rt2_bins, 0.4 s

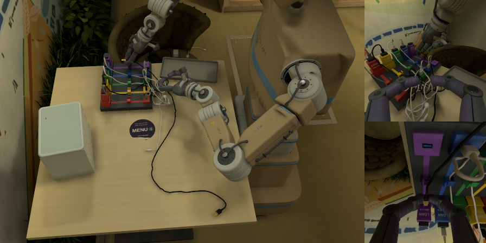R 615 -161 71, 55 1 -83, -3 100 0, 4, tips 0 -9 145, 0 11 145. L 451 -3 134, 63 -71 -31, -75 -66 0, 18, tips 0 17 130, 0 -17 131. Base. Camera 429 899 1124, -3 -57 -82, -100 4 1

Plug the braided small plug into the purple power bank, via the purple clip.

0 132 128 126 128 127 128 255 128 128 128 128 128 128 128 128 128 128 128 128 219 128 128 128 128 128 128 128 128 128
